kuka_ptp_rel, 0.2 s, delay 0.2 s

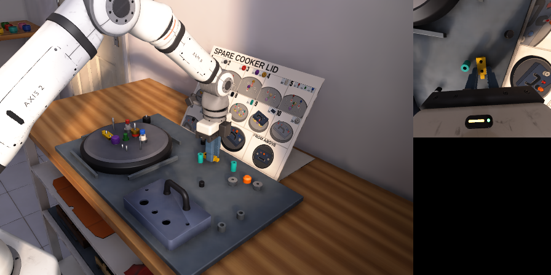R joints 16 47 84 1 49 -99, 660 -165 31, 0 1 -100, 99 -13 0, 19. Torso joints 502. Base. Camera -113 -517 557, 79 38 -48, 45 -89 3

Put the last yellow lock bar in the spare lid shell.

PTP_REL {A1 -0.54, A2 -2.68, A3 1.09, A4 -0.05, A5 1.64, A6 1.08}
GRIP(0.0)
